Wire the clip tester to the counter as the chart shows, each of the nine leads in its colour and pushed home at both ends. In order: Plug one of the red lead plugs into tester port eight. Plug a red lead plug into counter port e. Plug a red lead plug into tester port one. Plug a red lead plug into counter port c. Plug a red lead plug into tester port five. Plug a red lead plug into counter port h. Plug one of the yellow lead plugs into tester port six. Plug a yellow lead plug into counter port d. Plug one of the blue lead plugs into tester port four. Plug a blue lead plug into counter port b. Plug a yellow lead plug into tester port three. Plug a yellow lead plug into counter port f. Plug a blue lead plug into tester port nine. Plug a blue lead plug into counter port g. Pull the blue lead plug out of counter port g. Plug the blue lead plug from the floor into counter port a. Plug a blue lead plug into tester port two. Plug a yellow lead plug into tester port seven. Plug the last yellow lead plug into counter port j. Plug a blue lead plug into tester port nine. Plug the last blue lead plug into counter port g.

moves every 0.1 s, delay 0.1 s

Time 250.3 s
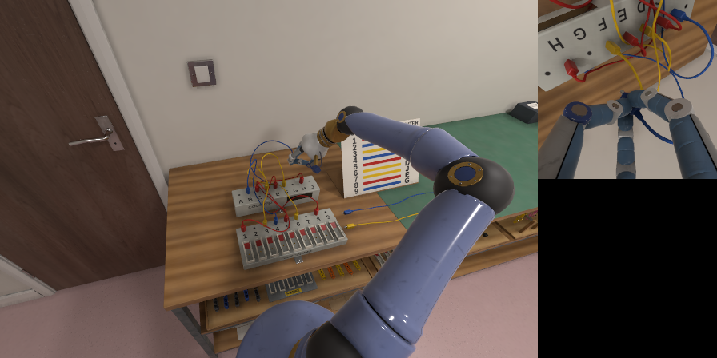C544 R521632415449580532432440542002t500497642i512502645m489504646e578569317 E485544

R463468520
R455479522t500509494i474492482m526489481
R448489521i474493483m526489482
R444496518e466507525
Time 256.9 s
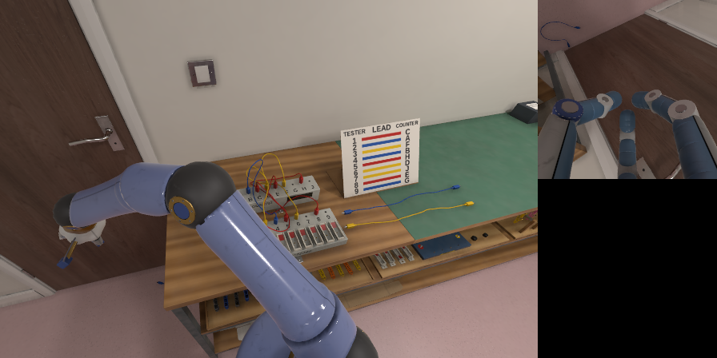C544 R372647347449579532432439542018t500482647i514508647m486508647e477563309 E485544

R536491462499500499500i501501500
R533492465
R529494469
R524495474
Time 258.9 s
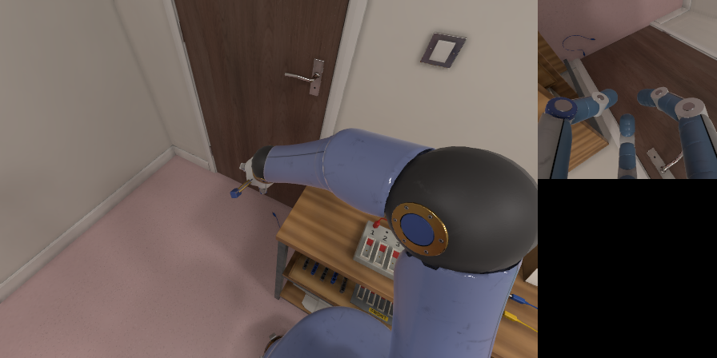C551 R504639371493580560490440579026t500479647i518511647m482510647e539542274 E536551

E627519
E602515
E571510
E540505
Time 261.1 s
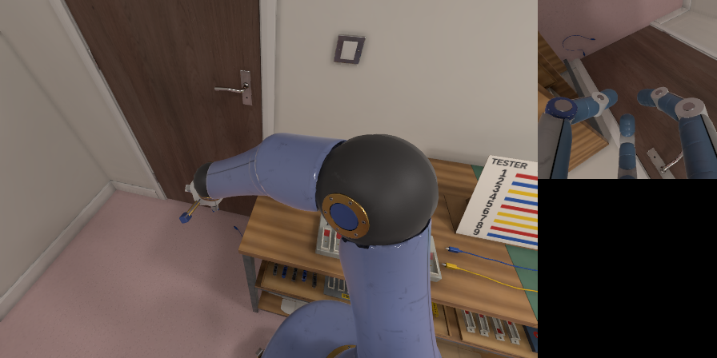C547 R443640359467580550456440567026t500479647i518511647m482510647e518543287 E510548

E405486
E436490
hold
hold
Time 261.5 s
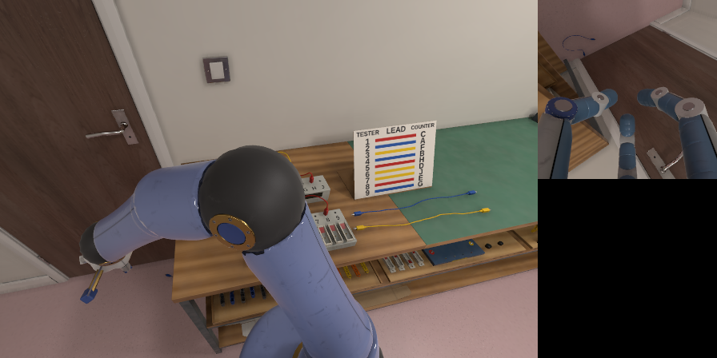C544 R398641326450580534433440544026t500479647i518511647m482510647e494544289 E487544

hold
hold
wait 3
B500501500
B500503500
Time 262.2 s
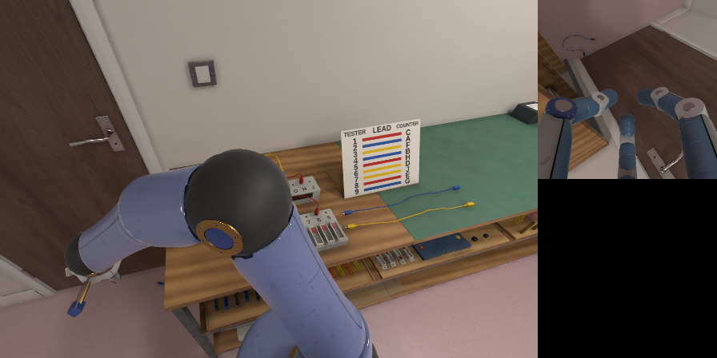C544 R395641323449580532432440542026t500479647i518511647m482510647e493544289 E485544

B500506500
B500510500
B500514500
B500518500
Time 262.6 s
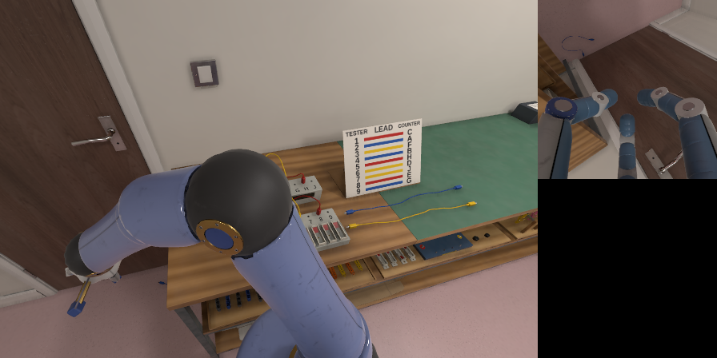C544 R395641323449580532432440542026t500479647i518511647m482510647e493544289 E485544

B500522501
B501525501
B501528500
B500531500
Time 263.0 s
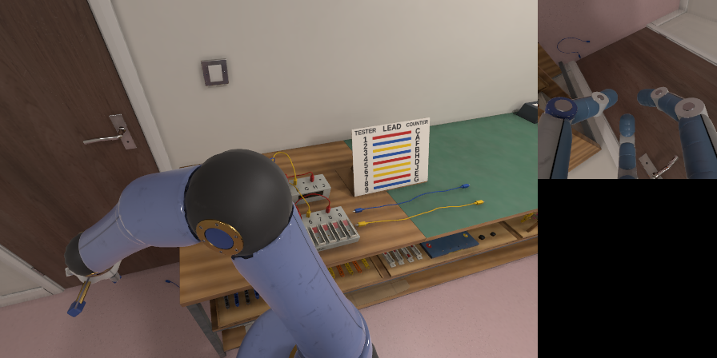C543 R395641323449580532432440542026t500479647i518511647m482510647e493544289 E485544

B500533501
B500536501
B501539500
B501542500
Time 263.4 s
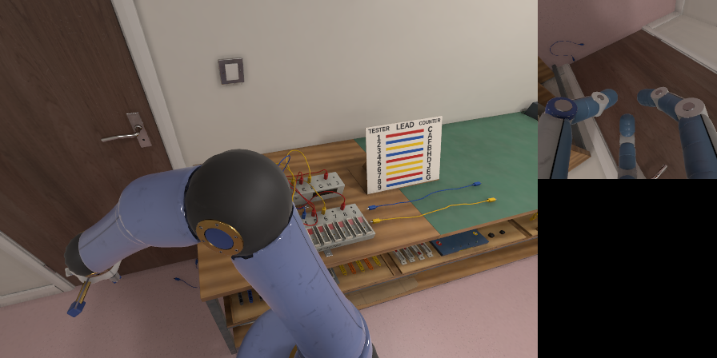C544 R395641323449580532432440542026t500479647i518511647m482510647e493544289 E485544

B500544501
B500545501
B501547501
B501548501
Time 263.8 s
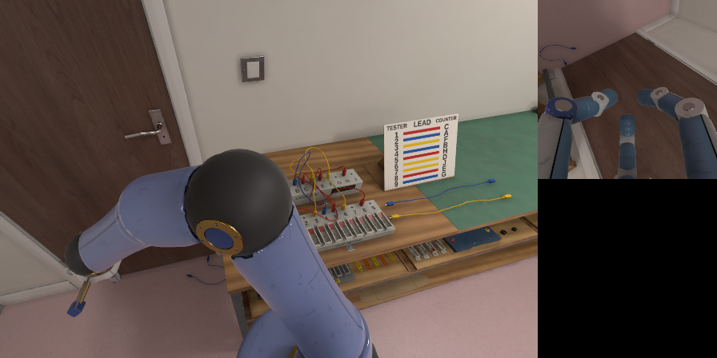C543 R395641323449580532432440542026t500479647i518511647m482510647e493544289 E485544

B500549501
B500551500
B501551500
B501551501
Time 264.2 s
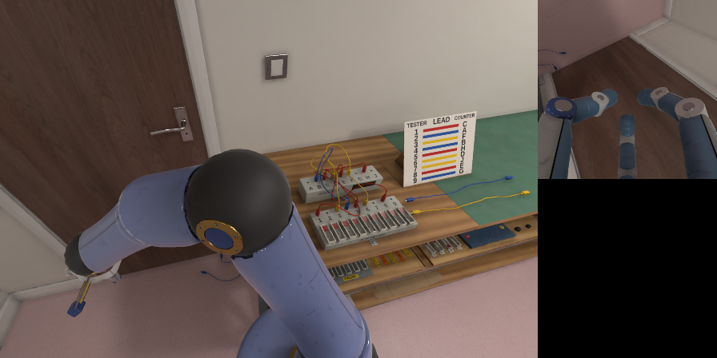C543 R395641323449580532432440542026t500479647i518511647m482510647e493544289 E485544

B500551501
B500551501
B501551501
B501549501
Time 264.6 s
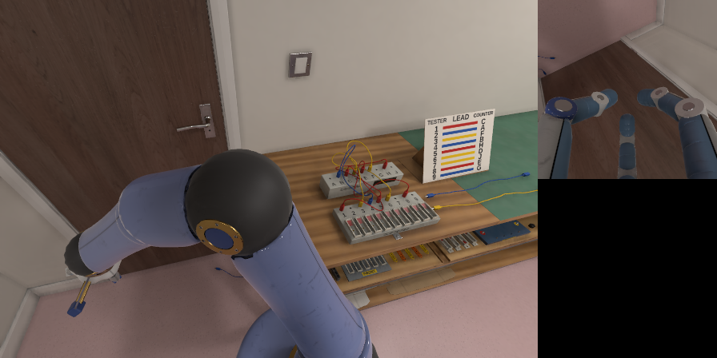C543 R395641323449580532432440542026t500479647i518511647m482510647e493544289 E485544

B500548501
B500547500
B501546500
B501543501
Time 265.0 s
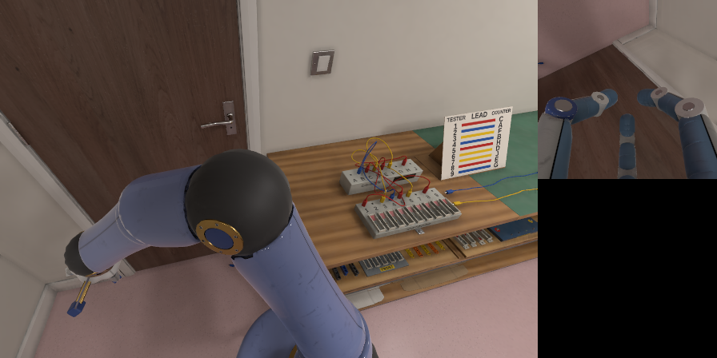C543 R395641323449580532432440542026t500479647i518511647m482510647e493544289 E485544

B500541501
B500539501
B501537500
B501534500
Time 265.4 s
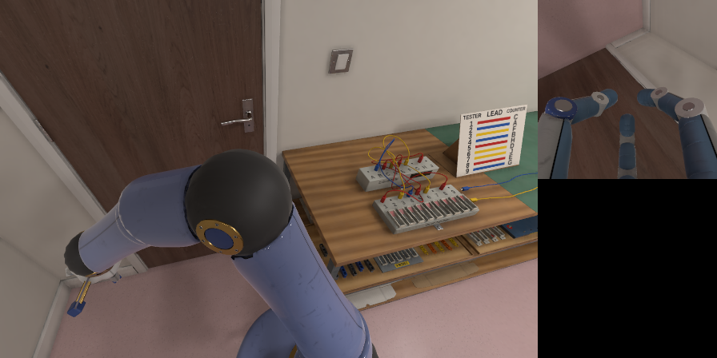C543 R395641323449580532432440542026t500479647i518511647m482510647e493544289 E485544

B500531501
B500528501
B500525500
B500521500
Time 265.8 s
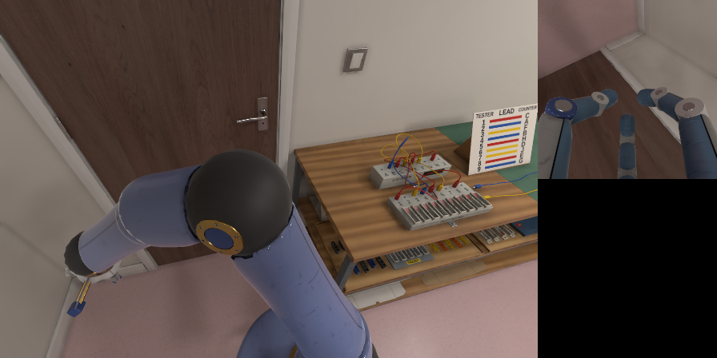C543 R395641323449580532432440542026t500479647i518511647m482510647e493544289 E485544

B500518500
B500514500
B501511500
B501507501
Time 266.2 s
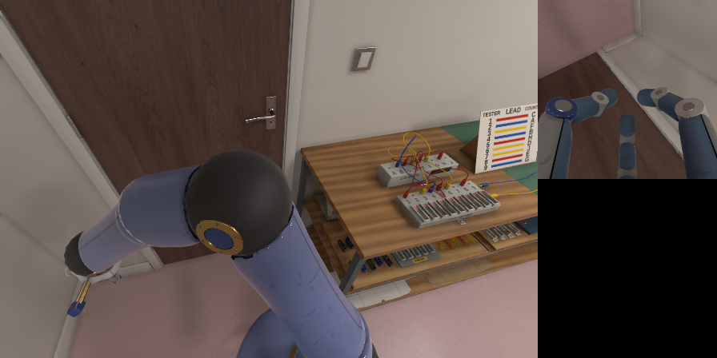C544 R395641323449580532432440542026t500479647i518511647m482510647e493544289 E485544

hold
B502501500
B507503499
B514506500
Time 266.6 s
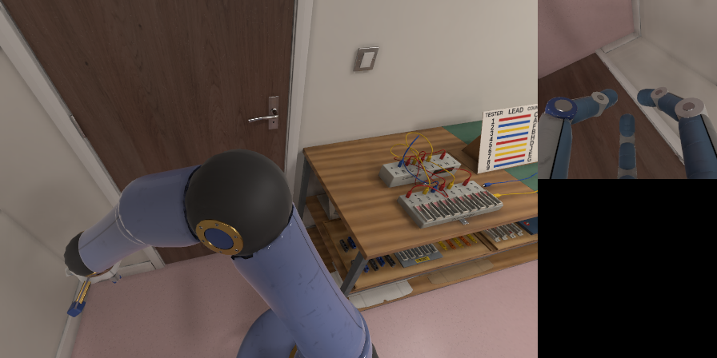C543 R395641323449580532432440542026t500479647i518511647m482510647e492544290 E485544

B521509500
B526512500
B531514500
B536515499
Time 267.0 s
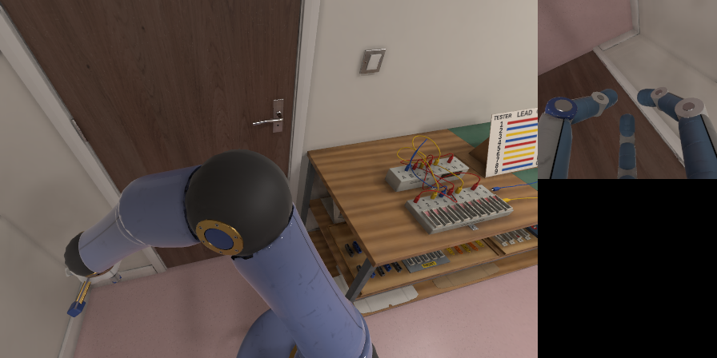C544 R395641323449580532432440542026t500479647i518511647m482510647e493544289 E485544

B540517499
R500500501 B543519500
B546520500
B547520499
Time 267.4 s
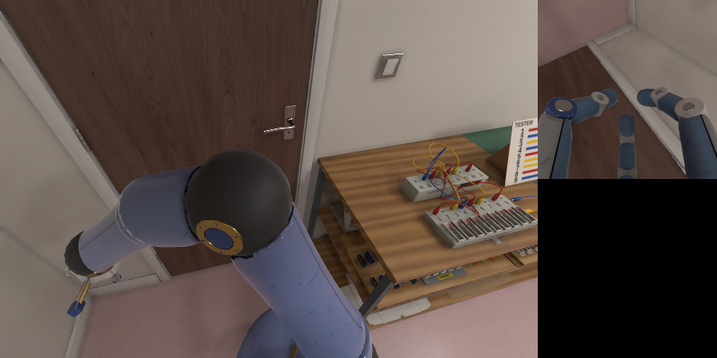C543 R395641323449580532432440542026t500479647i518511647m482510647e493544289 E485544

B548520499
B547520500
B545520500
B543519499
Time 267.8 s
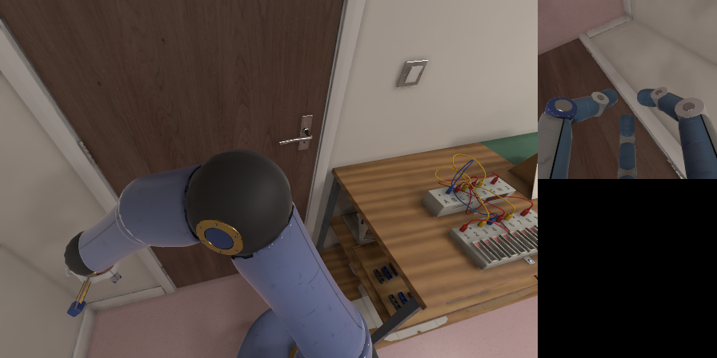C544 R395641323449580532432440542026t500479647i518511647m482510647e493544289 E485544

B540517499
B536516500
B530514500
B525511499
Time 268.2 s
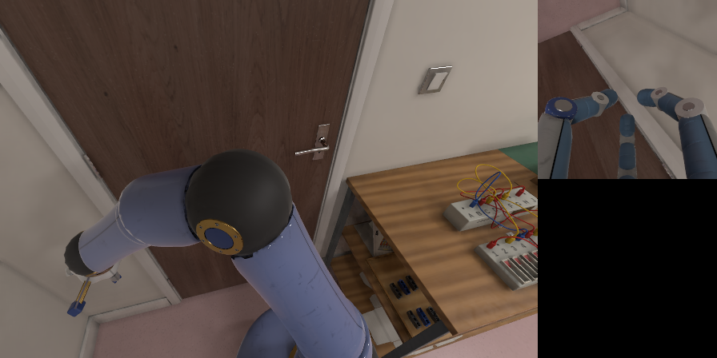C544 R395641323449580532432440542026t500479647i518511647m482510647e493544289 E485544

B520508499
B514506500
B507503500
hold
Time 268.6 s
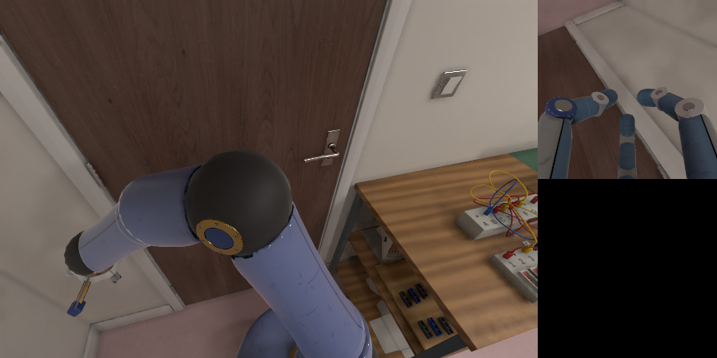C544 R395641323449580532432440542026t500479647i518511647m482510647e493544289 E485544

hold
hold
hold
R500500500
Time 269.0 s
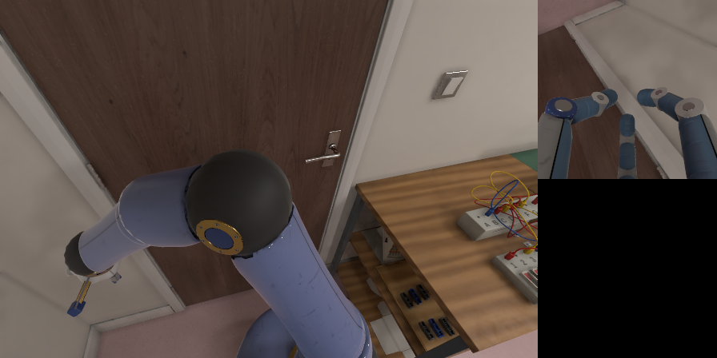C544 R395641323449580532432440542026t500479647i518511647m482510647e493544289 E485544

R500503500e500503500
R500507500e500507500
R501510500e501510500
R500512500e501513500
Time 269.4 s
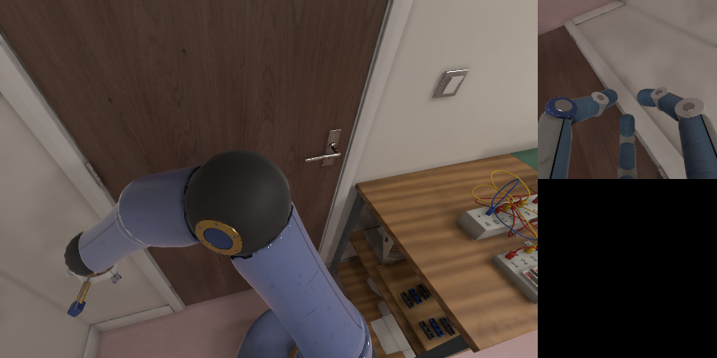C544 R395642323449580532432440542026t500479647i518511647m482510647e493544289 E485544

R500515500e500516500
R500519500e500519500
R500521500e499521500
R500524500e498522499
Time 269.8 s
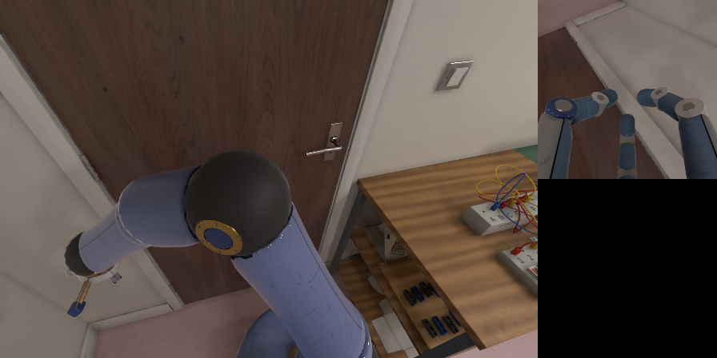C544 R395642323449580532432440542026t500479647i518511647m482510647e493544289 E485544

R500525500e497522499
R501523500e498521500
R500520500e500520500
R500519500e500520500
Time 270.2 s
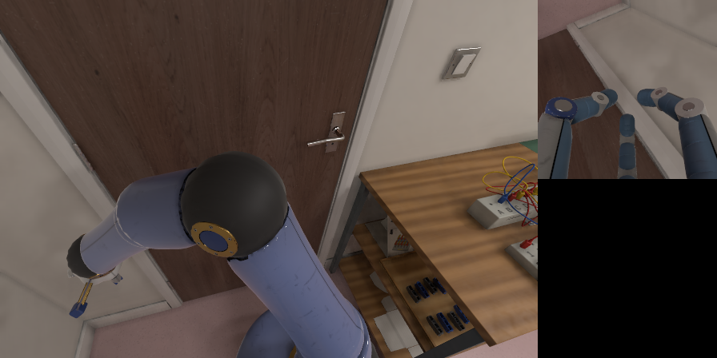C544 R395643323449580532432440542026t500479647i518511647m482510647e492545289 E485544

R500520500e500520500
R500520500e500520500
R500519500e501520500
R500519500e501520500
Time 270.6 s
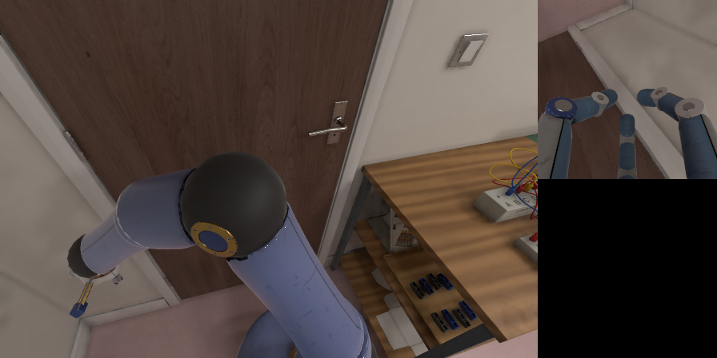C544 R395643323449580532432440542026t500479647i518511647m482510647e492545289 E485544

R500519500e501520500
R500521500e500521500
R500522500e500521500
R500521500e500521500
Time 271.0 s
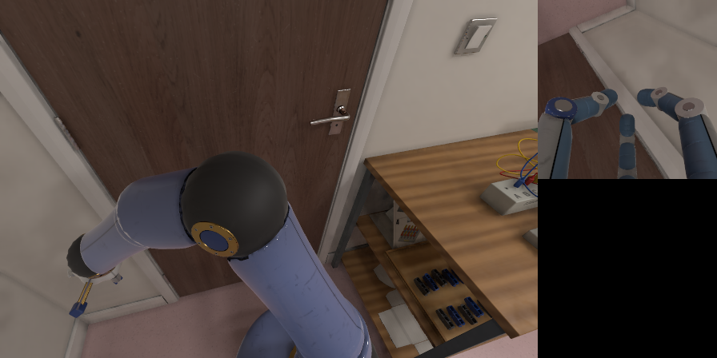C544 R395643323449580532432440542026t500479647i518511647m482510647e492545289 E485544

R500519500e501520500
R500520500e500520500
R500520500e500520500
R500520500e500520500
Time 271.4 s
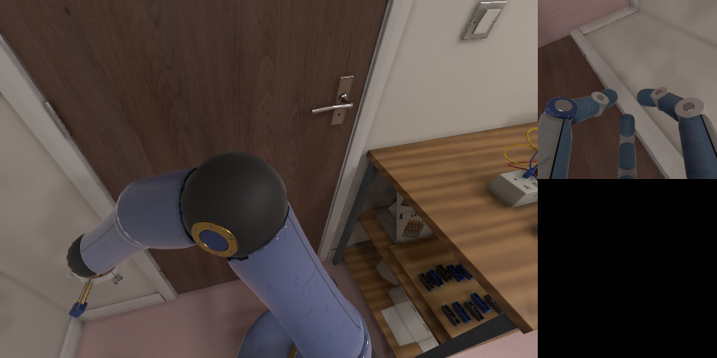C544 R395643323449580532432440542026t500479647i518511647m482510647e492545289 E485544

R501519500e501520500
R500519500e501520500
R500521500e500521500
R500521499e500521500
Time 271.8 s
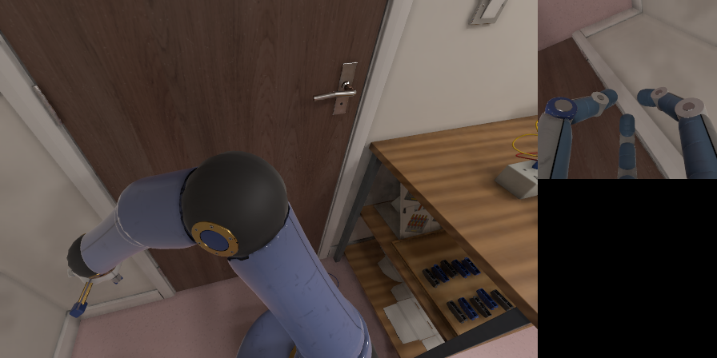C544 R395643323449580532432440542026t500479647i518511647m482510647e492545289 E485544

R500521500e500521500
R500520500e500520500
R500519500e501519500
R501520500e500520500
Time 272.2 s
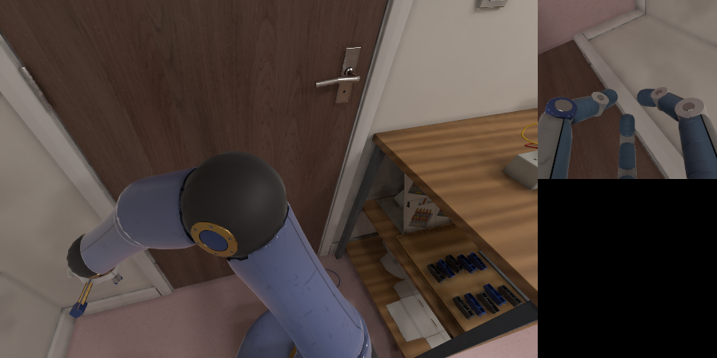C544 R395643323449580532432440542026t500479647i518511647m482510647e492545289 E485544

R500519500e501520500
R500521500e500521500
R500521500e500521500
R500520500e500520500
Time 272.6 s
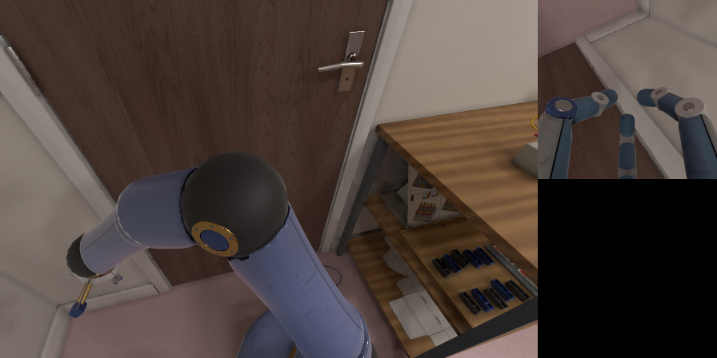C544 R395643323449580532432440542026t500479647i518511647m482510647e492545289 E485544

R500519500e500520500
R500520500e500520500
R500520500e500520500
R500519500e501520500
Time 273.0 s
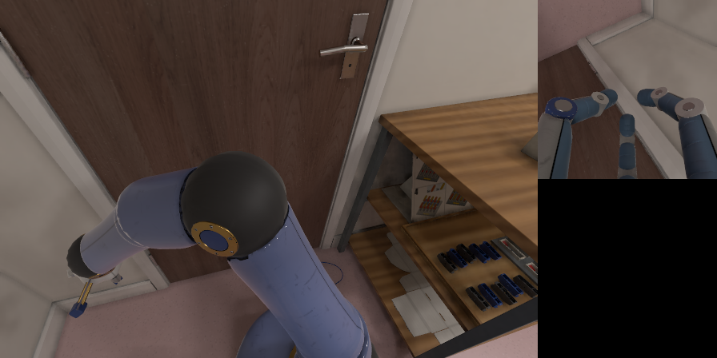C544 R395643323449580532432440542026t500479647i518511647m482510647e492545289 E485544

R500520500e500521500
R500520500e500521500
R501520500e500520500
R501518500e501519500
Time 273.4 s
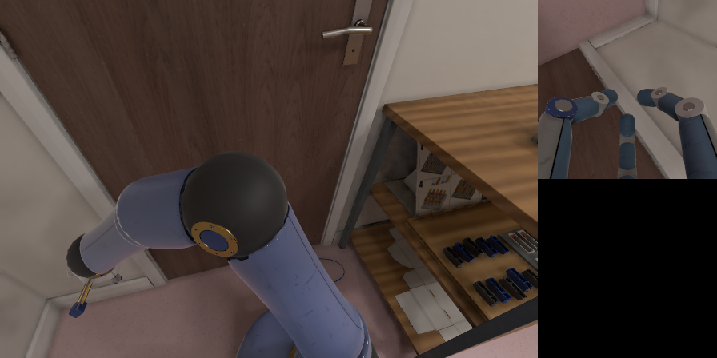C544 R395643323449580532432440542026t500479647i518511647m482510647e492545289 E485544

R500516500e502519500
R500512500e503517501
R500509500e502512501
R500506500e500506500
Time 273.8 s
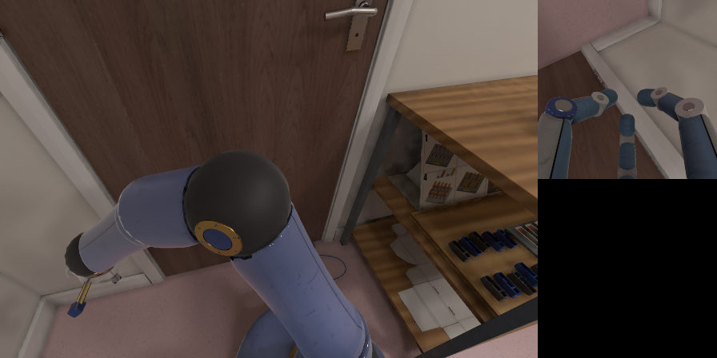C544 R395641323449580532432440542026t500479647i518511647m482510647e493544289 E485544

R500503500
hold
hold
hold
R510501506493508498500
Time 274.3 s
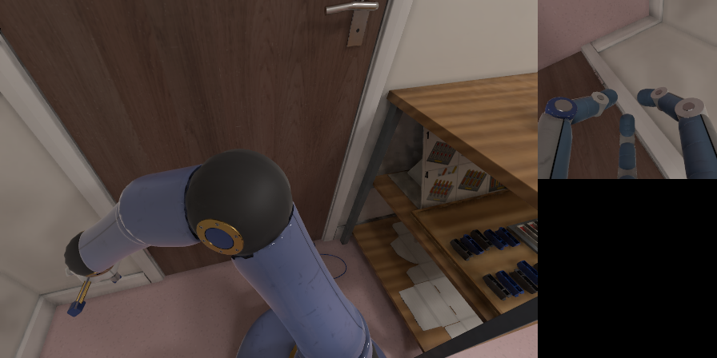C544 R395641323449580532432440542026t500479647i518511647m482510647e493544289 E485544

R520502512486515496500
R524503514484519495500
R524504513484521494500
R524504512484522495500
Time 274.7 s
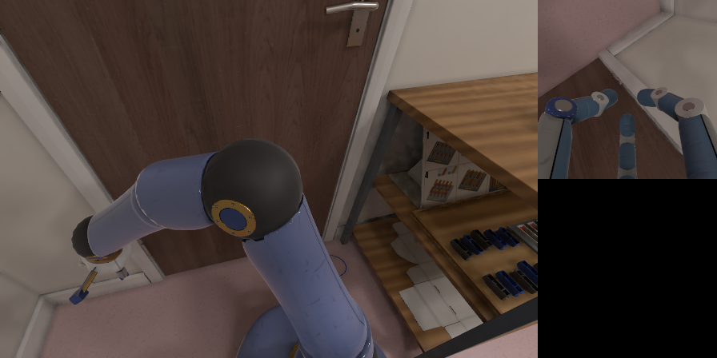C544 R402642327459587527440451563026t500479647i518511647m482510647e496544294 E485544

R524504513485522495500
R524503513486523495500
R525504513488524496500
R526504514489525497500
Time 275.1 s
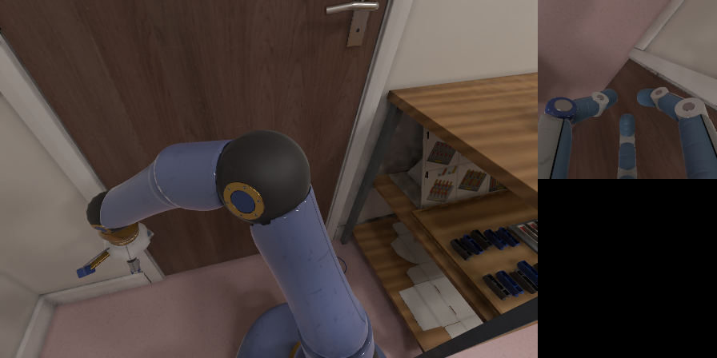C544 R413644332473595518463473589026t500479647i518511647m482510647e498545298 E485544

R526504514490525497500
R527504514491526498500
R528504514492526499500
R529504514493526500500
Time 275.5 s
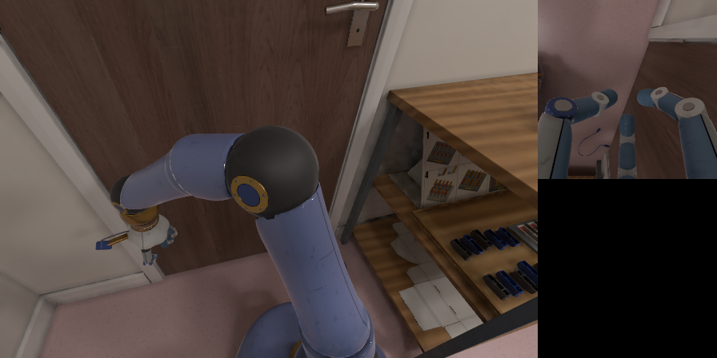C544 R425646337482598511499488599026t500479647i518511647m482510647e501544299 E485544

R530505515493526501500
R532505515494526502500
R533505516495525502500
R534504516495525503500
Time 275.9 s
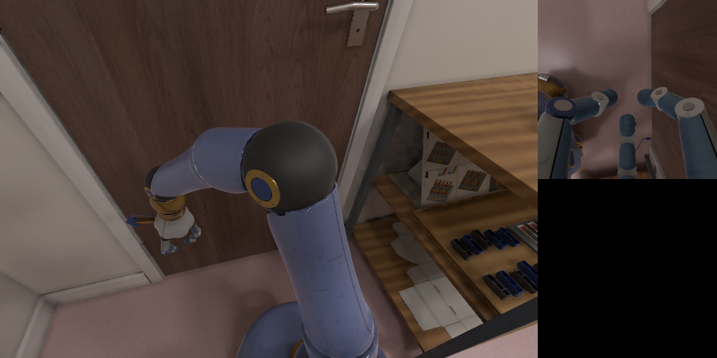C544 R439648344484598508539499592026t500479647i518511647m482510647e505542299 E485544

R536506517495525505500
R538506518496524506500
R539506518496524506500
R541506518496523507500
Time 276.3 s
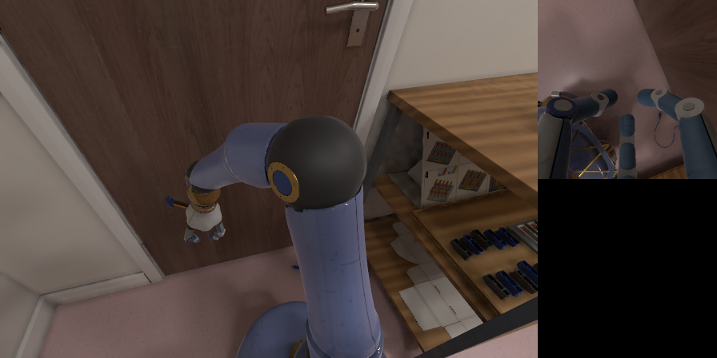C544 R454650351479598508570509571026t500479647i518511647m482510647e512541298 E485544

R544507519496522509500
R546507521496521509500
R547507522496520509500
R548508522496519510500
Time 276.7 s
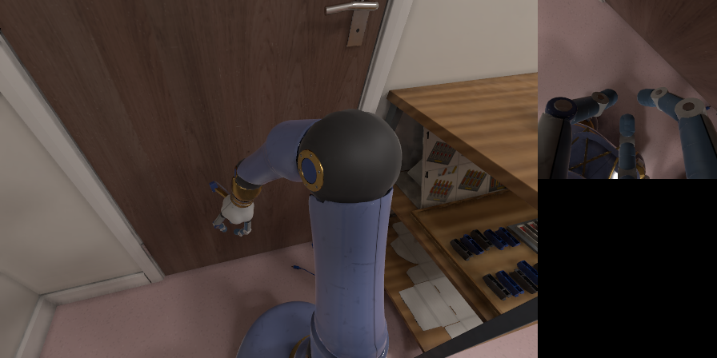C544 R473653360470595510587524542026t500479647i518511647m482510647e520540299 E485544

R549509522496518510500
R550511522496516510500e529508518
R550514521497514510500
R549522519497513510500
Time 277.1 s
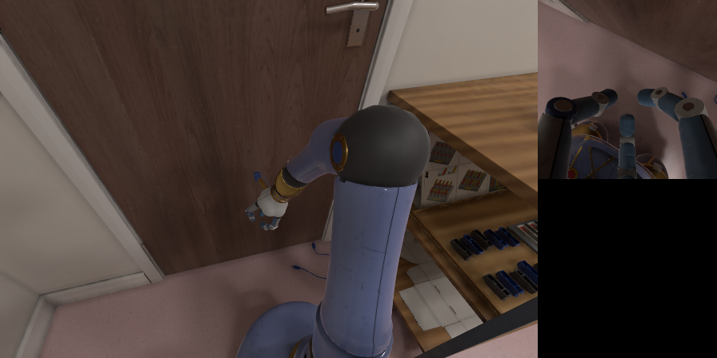C544 R494657370458590514590540516026t500479647i518511647m482510647e531542306 E485544

R547530517496512510500
R544537513496511509500
R539543509497510508500
R534548506498509508500
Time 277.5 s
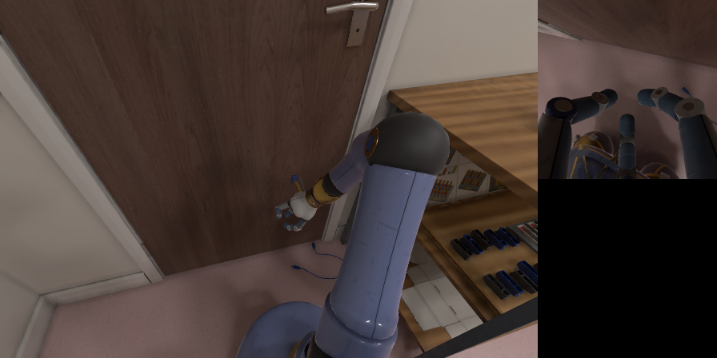C544 R515669378448584518584553497026t500479647i518511647m482510647e547551318 E485544

R531551503498508508500
R528552502498507507500
R525550502498506505500
R515532501499503503500
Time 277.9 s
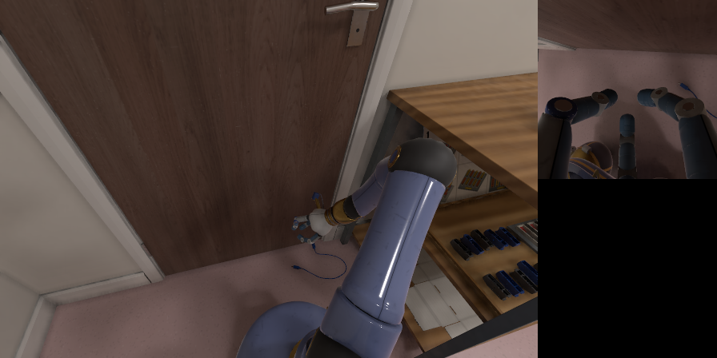C544 R529692380440577521576563485026t500479647i518511647m482510647e565570329 E485544

hold
R500500500
hold
hold
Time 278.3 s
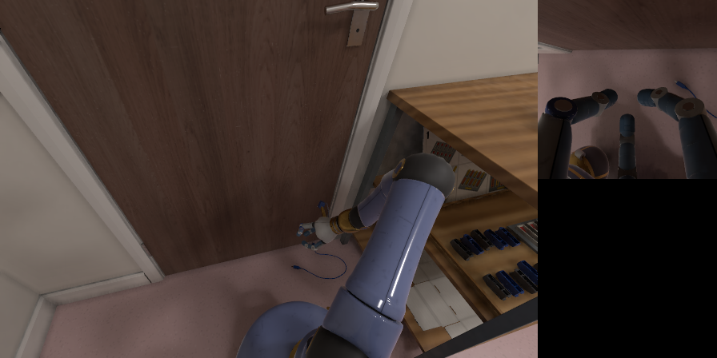C544 R533700381439576522574565482026t500479647i518511647m482510647e570578332 E485544

hold
hold
R499499500
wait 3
R508525501499502502500
